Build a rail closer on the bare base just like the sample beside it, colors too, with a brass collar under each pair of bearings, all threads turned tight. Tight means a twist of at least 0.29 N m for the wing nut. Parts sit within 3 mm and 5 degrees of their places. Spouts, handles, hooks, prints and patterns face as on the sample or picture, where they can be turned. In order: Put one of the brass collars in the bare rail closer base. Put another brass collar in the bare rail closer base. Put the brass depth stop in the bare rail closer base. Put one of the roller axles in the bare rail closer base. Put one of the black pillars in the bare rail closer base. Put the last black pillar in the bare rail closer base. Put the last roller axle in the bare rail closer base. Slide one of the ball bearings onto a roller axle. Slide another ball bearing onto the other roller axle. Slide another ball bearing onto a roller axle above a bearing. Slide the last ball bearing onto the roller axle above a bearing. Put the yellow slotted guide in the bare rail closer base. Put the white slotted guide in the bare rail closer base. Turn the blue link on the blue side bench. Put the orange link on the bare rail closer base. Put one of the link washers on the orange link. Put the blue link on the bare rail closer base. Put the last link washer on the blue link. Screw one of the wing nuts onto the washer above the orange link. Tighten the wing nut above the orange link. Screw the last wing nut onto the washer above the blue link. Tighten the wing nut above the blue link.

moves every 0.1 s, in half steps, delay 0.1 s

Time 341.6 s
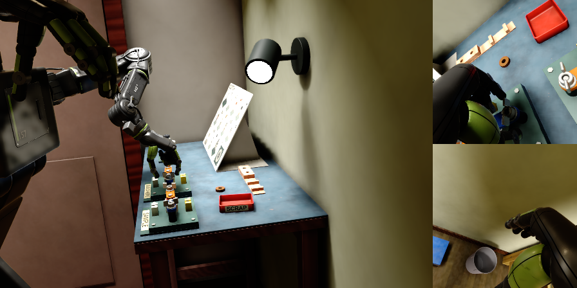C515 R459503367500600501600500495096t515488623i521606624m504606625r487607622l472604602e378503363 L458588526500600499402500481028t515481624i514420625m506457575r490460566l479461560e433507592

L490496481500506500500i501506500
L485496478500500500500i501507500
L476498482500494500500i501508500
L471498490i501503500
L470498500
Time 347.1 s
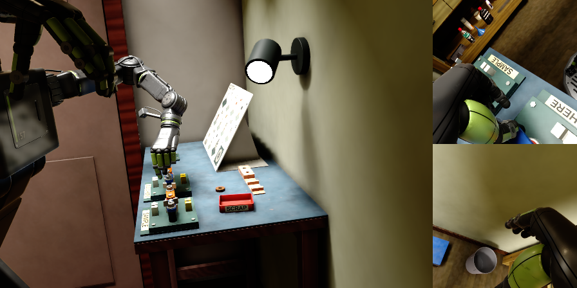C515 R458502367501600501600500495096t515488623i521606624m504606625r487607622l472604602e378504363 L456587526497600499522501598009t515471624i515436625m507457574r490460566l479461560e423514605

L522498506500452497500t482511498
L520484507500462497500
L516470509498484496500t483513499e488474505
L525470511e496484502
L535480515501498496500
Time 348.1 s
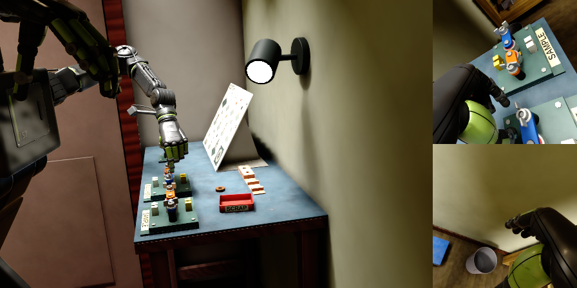C515 R459503368500600501600500495096t515488623i521606624m504606625r487607622l472604602e378504363 L462583528499600499462500592015t511476624i515434625m507457574r490460566l479461560e417504609

L499500501500456500500t502498500e499478492
L499500501500454500500e495518512
L500500503501448501500e494550524
L502496504500442500500t501499500i500501500e497562521
L500500503499456499500t500497499i500503499
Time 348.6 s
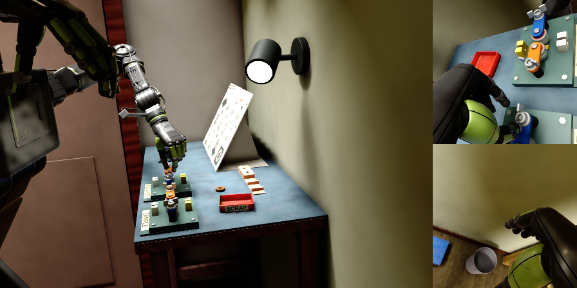C515 R459503368500600501600500495096t515488623i521606624m504606625r487607622l472604602e378504363 L462583528499600499426499567012t515473624i515434625m507457574r490460566l479461560e416503609

L497508500499480499500t501494499i501506499m500500497r500500498l500500498
L496514499t500498500i500502500m499500500r499500500l500501500
L497522500t500497499i500503499m500500498r500500498l500500498
L497524503t501496499i500503499m500500497r500500497l500500497
Lt502500501i500498501m500500501r500500501l500500501
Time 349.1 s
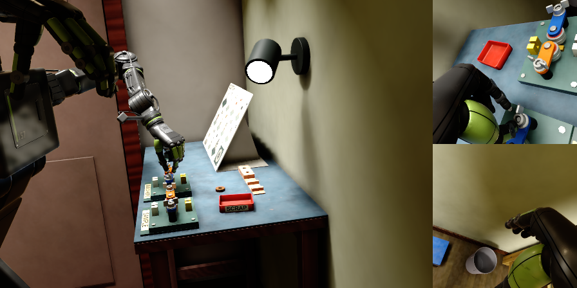C515 R458502367501600501600499495096t515488623i521606624m504606625r487607622l472604602e378504363 L461584527500600498417501556007t513470623i516439624m506457572r490460564l479461558e416509610

L500524506i499496501l500500502
Lt503502502m500500502r500500502l500500502
Lt504502502m500500501r500500501l500500501
L500524506499514501500t504502502
L500526506499534501500t505502502e500490497
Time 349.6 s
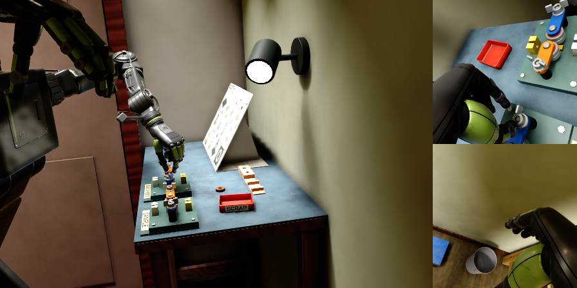C515 R458502367500600501600500495096t515488623i521606624m504606625r487607622l472604602e378504363 L461584527500600499418500557008t513470624i515436625m506457574r490460565l478461559e417509610

L499526507497546503500
L498528509497552503500
L501528508497550500500
L503528508497546500500e504524504
L502528510497544500500t501502501e501554514
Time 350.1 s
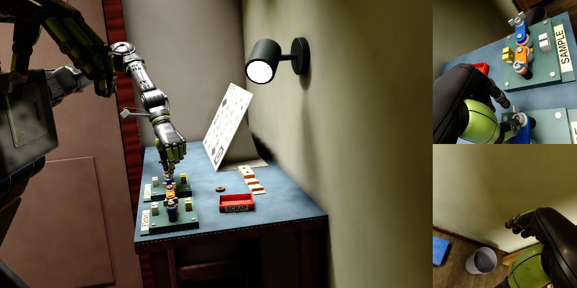C515 R458502367501600501600499495096t515488623i521606624m504606625r487607622l472604602e378504363 L461584527499600500448500586008t518470625i515436625m506457574r490460566l478461560e417501607

L501528508496544499500t498502501e500566516
L501528508496548499500e504570511
L502528507497564500500e513580501
L502528507496584499500t494505501e529574483
L502526507496596499500t493506501e544552462
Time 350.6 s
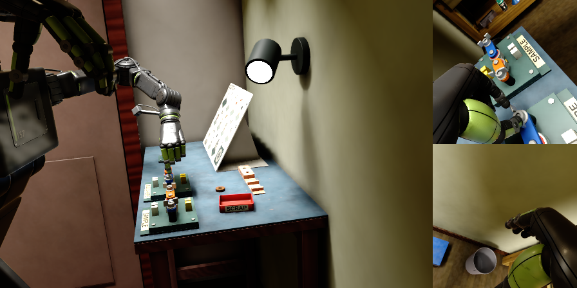C515 R458502368501600501600499495096t515488623i521606624m504606625r487607622l472604602e378503363 L461584528499600500495500600006t522467624i515435625m506457574r490460566l478461560e418515609

L503526505496602499500t491508501e556532446
L504524504493604499500t490510502i500503500e557528436
L504522504493604499500t488512503i500501500e559520427
L503512500494588500500t494504501
L499500499499566499500t500497499
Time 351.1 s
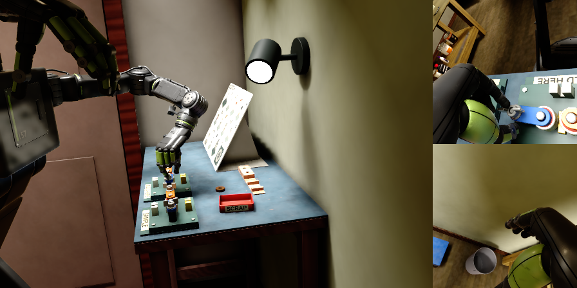C515 R459503368500600501600500495096t515488623i521606624m504606625r487607622l472604602e378503363 L462588528499600498577502563014t513475626i515435626m506457574r490460566l478461560e432523595

L496496502497554497500t502496499
L496498504499552499500t502497499e523492459
L499500504499552499500
L501500501499552499500t501499500i500501500e522486460
L499502501500550500500
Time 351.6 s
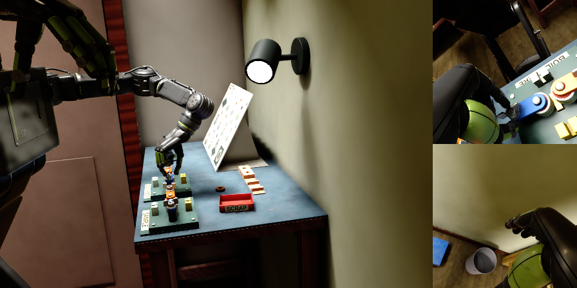C515 R459502368500600501600500495096t515488623i521606624m504606625r487607622l472604602e378503363 L461588528499600498599502517009t514470624i515436625m506457574r490460566l478461560e439523584

L499498501501550499500
L500498503500550497500
L499498504499550499500i500502500
L499498504499550499500e510490474
L499500501499550499500
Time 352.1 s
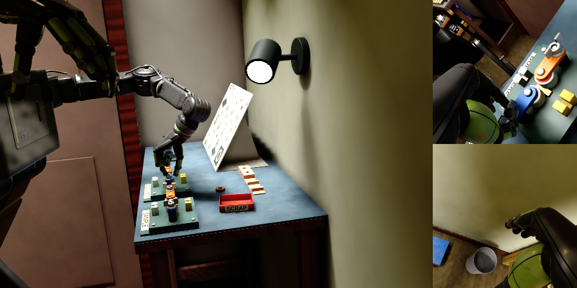C515 R459502367500600501600500495096t515488623i521606624m504606625r487607622l472604602e378504363 L461588528499600498595501469009t515470625i515435626m506457574r490460566l478461560e442522576

L499498501500550497500
L499500501501550499500i501503499
L500498503501550499500e506480478
L502500504499550499500i501504499e503462481
L503498505499550499500i501505499
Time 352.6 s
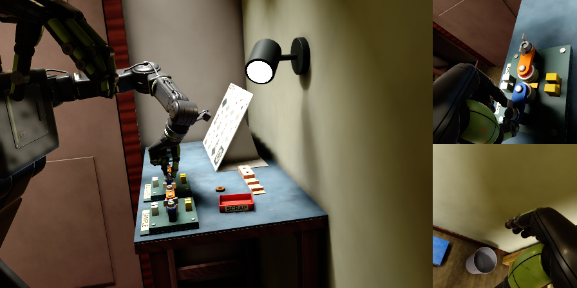C515 R459503367500600501600500495096t515488623i521606624m504606625r487607622l472604602e378504363 L461588527498600498570500429010t515470625i515434626m506457574r490460566l478461560e444518570

L505498507500550497500i501506498
R500498506 L508500509500534497500
L509498511500514497500i501507498
Lt495499499
Li501507498
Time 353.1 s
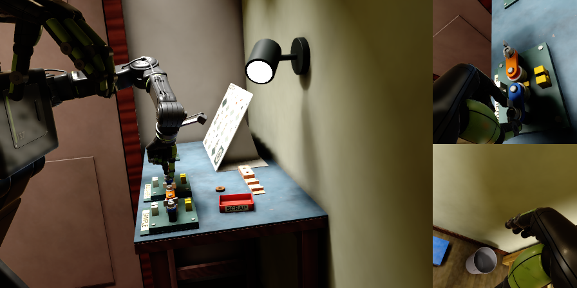C515 R458503367500600501600500495096t515488623i521606624m504606625r487607622l472604602e378504363 L460588527498600497546499411011t519471625i515434626m506457574r490460566l478461560e444515569

L500500503500500500500t494498499
Lt493498499i501508498
Lt492498499
Lt491498499
Lt491497499
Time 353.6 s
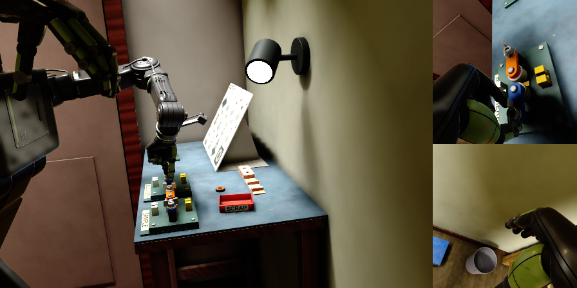C515 R459503368500600501600500496096t515488623i521606624m504606625r487607622l472604602e378504363 L460588527497600497547499412011t519472624i515435625m506457574r490460566l478461560e444515569

L499498501500500500500t490497499i502508498
Lt489497499
Lt488496499
hold
L499498501500500500500t487496498i501509498
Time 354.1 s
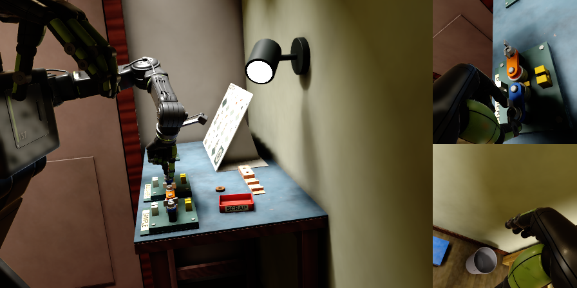C515 R459503368500600501600500495096t515488623i521606624m504606625r487607622l472604602e378504363 L460588527497600498547499412010t518471625i515435625m506457574r490460566l478461560e444515569

hold
Lt487496498i502509498
Lt486496498i502510498
L497498503500498497500t486498498i502507498
L503498505501474496500t485498498
L510494509501456499500t485498497
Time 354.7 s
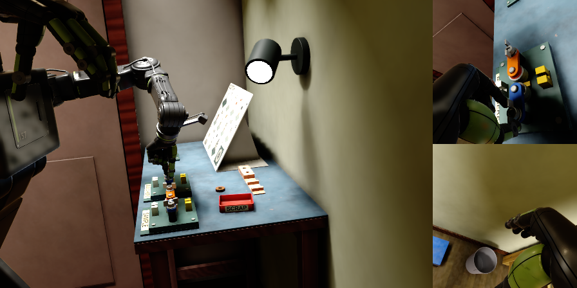C515 R459503368500600501600500495096t515488623i521606624m504606625r487607622l472604602e378504363 L460588527498600498550499413011t517471625i515435626m506457574r490460566l478461560e444515569

L509480508500468500500t487499498
L506466505501488499500i502506498
L505466507t493499499
L503474508501492499500t497499499
L500492506500458500500t508501501i500501500e499498504
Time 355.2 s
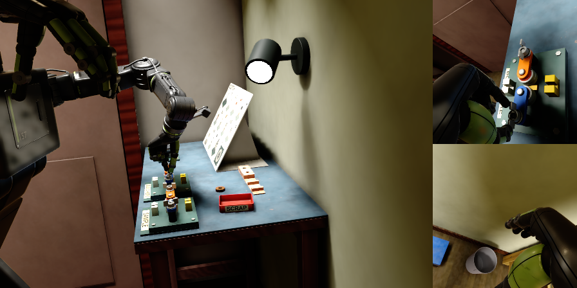C515 R459503367500600501600500495096t515488623i521606624m504606625r487607622l472604602e378504363 L461584528499600498568499427009t503471623i516438624m506457574r490460566l478461560e443514570

L500498503501422501500t511502502i499495502e494510519
L499498501501406501500i498494501
L497500503500404503500i499496501e487510539
L496500504501402501500t502500500i499498500
L497496503500402500500
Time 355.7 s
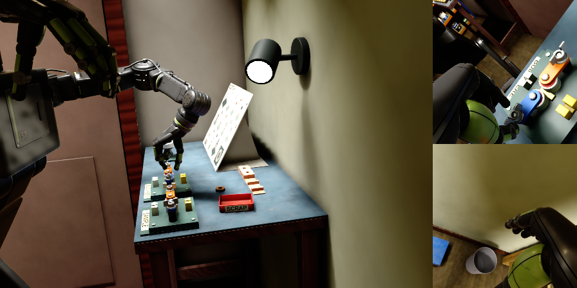C515 R459503368500600501600500495096t515488623i521606624m504606625r487607622l472604602e378504363 L462583528499600498599501485012t514473625i515435625m506457574r490460566l478461560e441516577

L496498502500404500500e468502563
L496498502501404501500
L497498500501402501500
L497498500500402500500e450496568
L497500503500404500500
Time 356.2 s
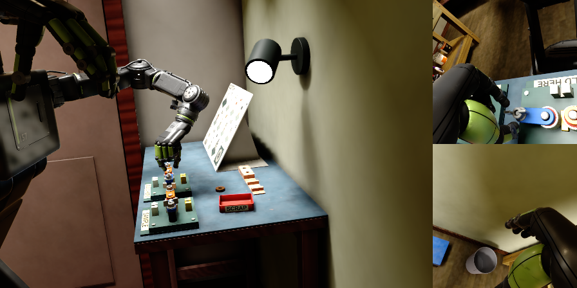C515 R459503368500600501600500495096t515488623i521606624m504606625r487607622l472604602e378504364 L462583528499600499571501570012t515473625i515434625m506457574r490460566l478461560e432517595

L497500503501404501500e443480559
L496500502501404501500
L497498500500408500500
L499496499500424500500e471466520
L500498500500440500500
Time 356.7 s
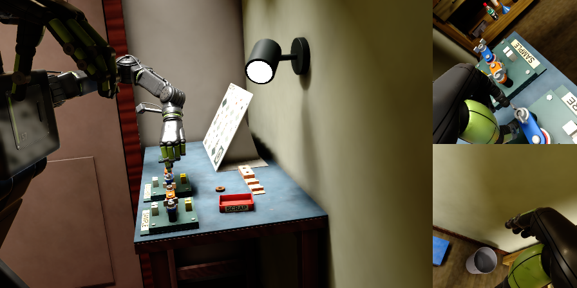C515 R459503368500600501600500495096t515488623i521606624m504606625r487607622l472604602e378504363 L462583529499600499489501599012t515473625i515434625m506457574r490460566l478461560e417512609

L501500501500446500500e493458496
L497502503500448503500e493476499
L496496502501448501500e492502506
L499496501500446500500e494528510
L500498503500446500500e497544513
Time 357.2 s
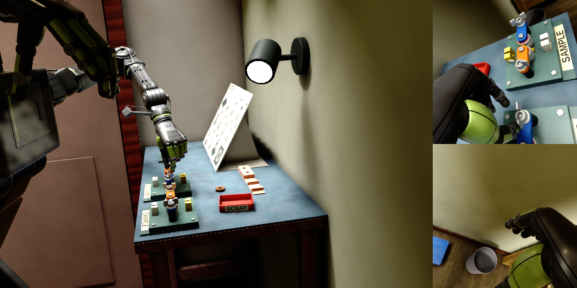C515 R459503367500600501600500495096t515488623i521606624m504606625r487607622l472604602e378504363 L461583528499600499442500581012t515473625i515434625m506457574r490460566l478461560e414505611

L502500504500458500500t500496499i500502500
L502506504t501493499i501505499m500500498r500499498l501500498
L499516501499496501500t500497500i500501500m500499500r500499500l501500500
L497522500t500495499i500504499m500500498r500500499l500500499
L497524503t500499500i499500500m500500501r500500501l500500501
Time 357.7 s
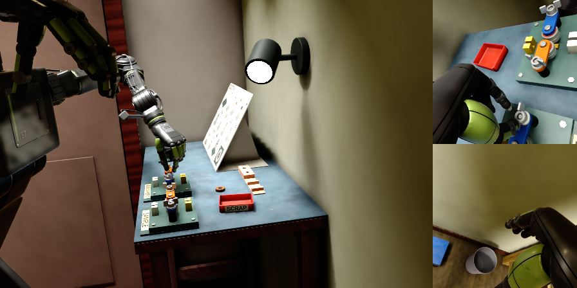C515 R459503368500600501600500495096t515488623i521606624m504606625r487607622l472604602e378503363 L462584528498600498421500562007t515469624i516437625m506457573r490459565l479461559e414512612

Lt501496499i500503499m500500499r500500499l500500499
Lm500500497r500500497l501500497
Ll501500497
Li500501500m500500497r500500497l501500497
L500522506500512500500m500500497r500499497l500499498
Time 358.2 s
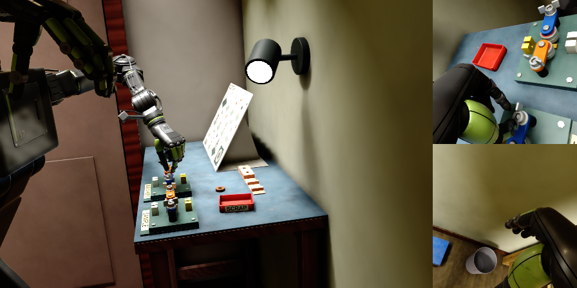C515 R458502368501600501600499495096t515488623i521606624m504606625r487607622l472604602e378503363 L461584528498600498421500561004t513468623i516440624m507456570r490460563l479461557e415512612

L499524504500532500500m500500497
L500522506497546500500l500499499
L503522505497550500500t501503501i499496501m500499504r500500504l500500503e500510500
L503522505497552500500t501503502e503524500
L502522507497552500500t499503502l500500503
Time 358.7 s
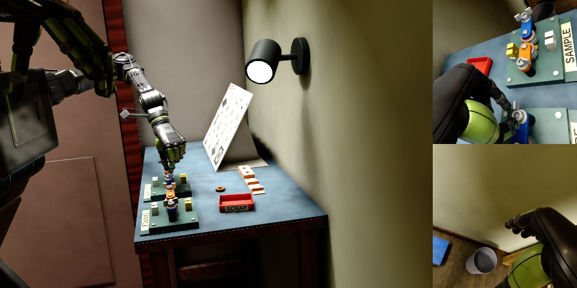C515 R458502367501600501600499495096t515488623i521606624m504606625r487607622l472604602e378504363 L461584528498600499442500582005t516468623i516440624m507456568r490459561l479460555e414511612

L502522507496552499500m499500502r500500502l500500502
L500524506496552499500t496505502m499500502r500500502
L500524506497554500500t495507502m500500502
L499522504497554500500t493508502r500501501l500501501
L497522503497554500500t491510503m500501501
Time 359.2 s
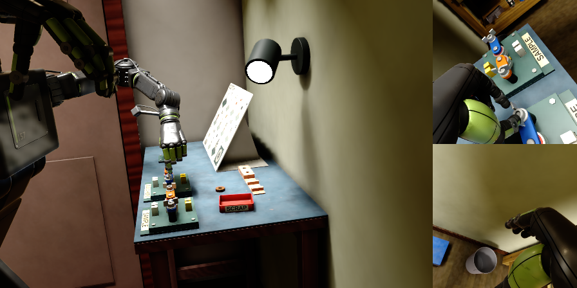C515 R458502368501600501600500495096t515488623i521606624m504606625r487607622l472604602e378504363 L462584528498600499486501599005t522465623i515436625m506456573r490459565l479460559e417517610

L495522503497554500500t489511503m500501501
L490522505497548500500t488512503e524518479
L486516504497534500500t493504500e517510483
L482514505499524501500t501497499i500499501e512506489
L482514505501520501500t503495498
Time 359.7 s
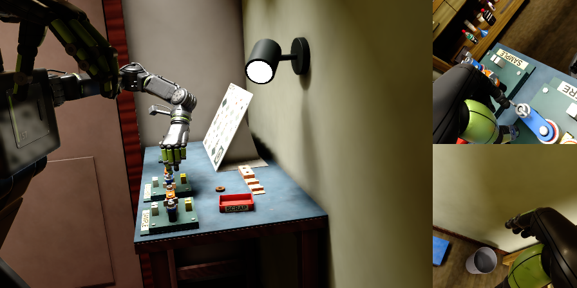C515 R460503367500600501600500495096t515488623i521606624m504606625r487607622l472604602e378504363 L464585528499600497526503597014t512476626i515437625m506457574r490460566l478461560e423520605

L481514507503522503500t503496499
L481514507502522504500i500498501
L479514506502522504500
L478514507503522503500i500498501
L476514509503522503500
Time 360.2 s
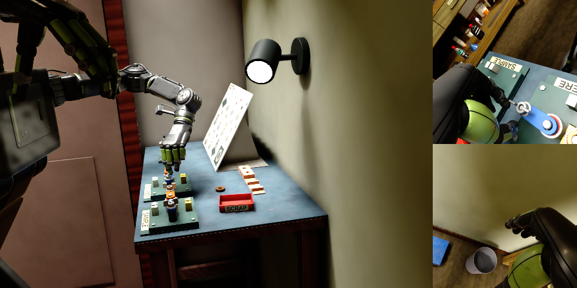C515 R459503367500600501600500495096t515488623i521606624m504606625r487607622l472604602e378504363 L464585528500600496540504591008t515470624i515437625m506457574r490460566l478461560e426521603

L476514509503522503500
L474516509503524505500i500498501
L475514510503524505500
L495498503500496500500i500497501
hold
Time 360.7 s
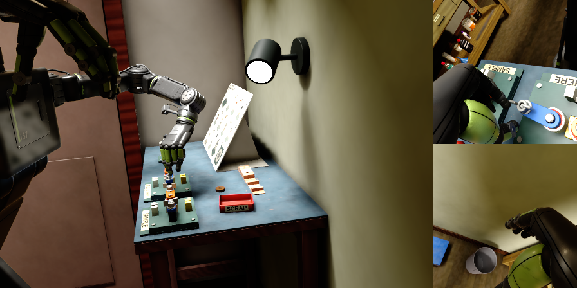C515 R459503367500600501600500495096t515488623i521606624m504606625r487607622l472604602e378504363 L465585527500600496554503584008t515470624i515437626m506457574r490460566l478461560e428522600

L493498505
Li500498500
hold
L500498500500500500500i500499499
hold
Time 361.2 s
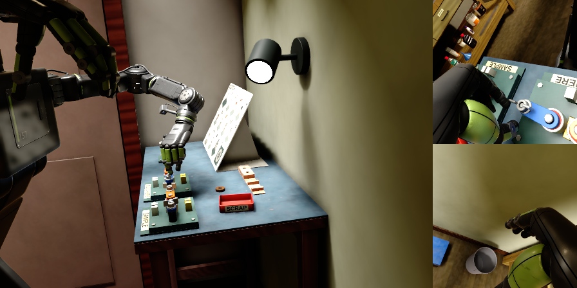C515 R459503368500600501600500495096t515488623i521606624m504606625r487607622l472604602e378504363 L465585528501600496548503587009t515470624i515436626m506457574r490460566l478461560e427522601

hold
Li500501500
hold
L499500501500498500500t500502500i500499500
L496498502499478501500i500498500
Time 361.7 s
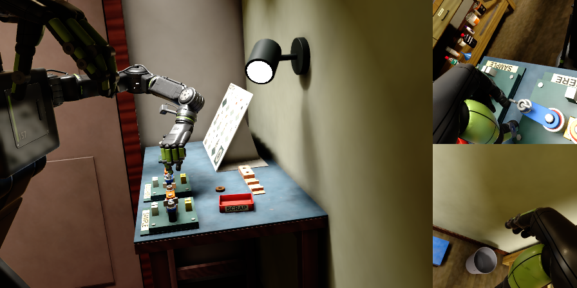C515 R459503368500600501600500495096t515488623i521606624m504606625r487607622l472604602e378504363 L465585527501600496548503588009t515470624i515436625m506457574r490460566l478461560e428522600

L493498502500454503500t500502500
L493492502499460501500
L495484503499482499500
L483484501500496500500
L469490499500498500500
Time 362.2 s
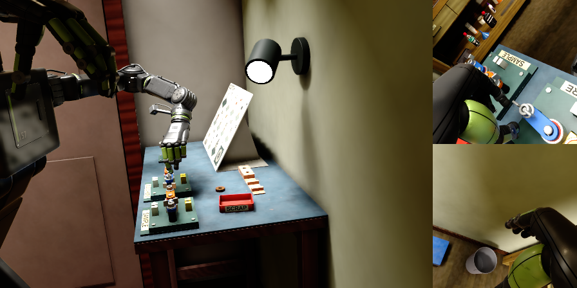C515 R459502368500600501600500495096t515488623i521606624m504606625r487607622l472604602e378504363 L464584528501600496525504597012t515473624i515434625m506457574r491460566l478461560e423521605

Re500500500 L473496500500468500500e472486526
L486500504500430503500e458478535
L495500503499420504500e463466526
L496498502500430503500
L499498501500438503500
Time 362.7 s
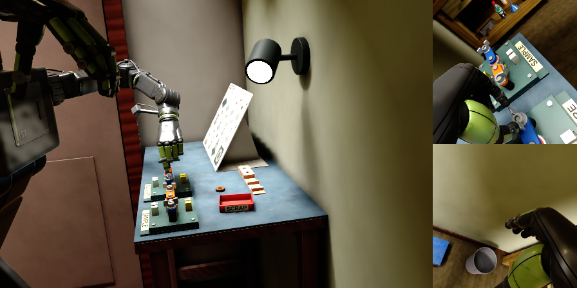C515 R459502368500600501600500496096t515488623i521606624m504606625r487607622l472604602e378504363 L460583527501600496485504599012t515473624i515434625m506457574r491460566l478461560e415516612

L500496500499440501500
L499500501500440503500e492510506
L499498501500440503500e492534512
L500500503499442501500t501499500e498544506
L500504503499462499500t501495499i501505499m500500499r500500499l501500499
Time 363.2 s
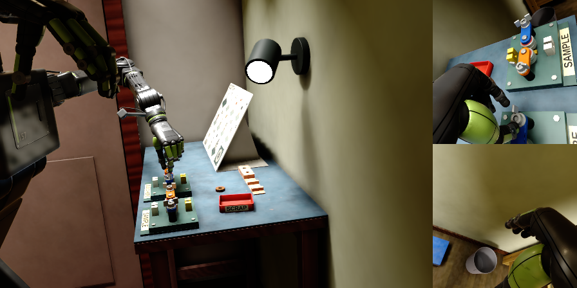C515 R459503367500600501600500495096t515488623i521606624m504606625r487607622l472604602e378504363 L459583527500600496435503576012t515473624i515434625m506457574r490460566l478461560e412516614

L499510501t500498500i500502500m499500500r499500500l501500500
L497516500t500496499i500503499m500500499
L497524500t500496499i500504499m500500497r500500498l500500498
L499516501t500499500i500501500m500500501r500499500l500499500
L497506503499500501500t500498500i500503500m500500499r500499498l500500499
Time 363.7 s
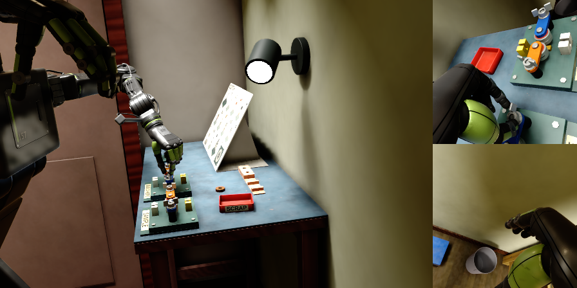C515 R459503368500600501600500495096t515488623i521606624m504606625r487607622l472604602e378504363 L460586527501600496423504564006t515468623i516437624m506457573r490460565l479461559e412521614

Lm500500497r500500497l500499498
Lt500503501i500498501m500500501r500500501l500500501
L496500502500504500500
L496500502500520500500m500500502r500500502l500500502
L497500500501538499500m500500501r500500501l500500501
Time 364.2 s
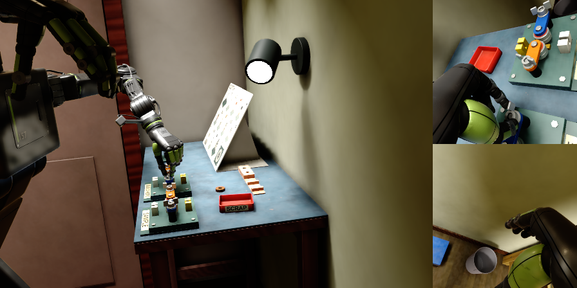C515 R459503368500600501600500495096t515488623i521606624m504606625r487607622l472604602e378504363 L459587527500600495424503565007t515469624i515436626m506457573r490460565l478461559e412521614

L497500500500548497500
L496500499499552499500
L494500500499552499500i500501500
L493500499500552500500i500502499
L491500498501554499500t494500499
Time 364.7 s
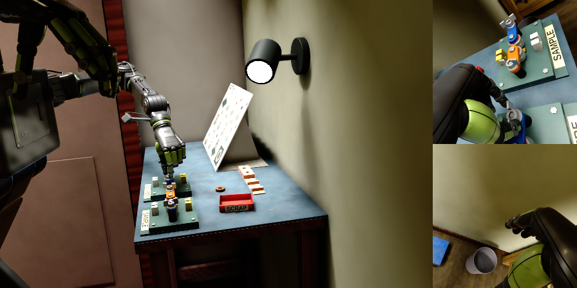C515 R459503368500600501600500495096t515488623i521606624m504606625r487607622l472604602e378504363 L460587528501600495456505590010t519471625i515434626m506457574r490460566l478461560e412519614

L488500495499554499500t493500500i501504499
L488498495499542499500
L496498502500496500500t489500500
Lt491495498i501508498m500500499r500500499l501500499
Lt492493498i501509498m500500497r500500497l501500497
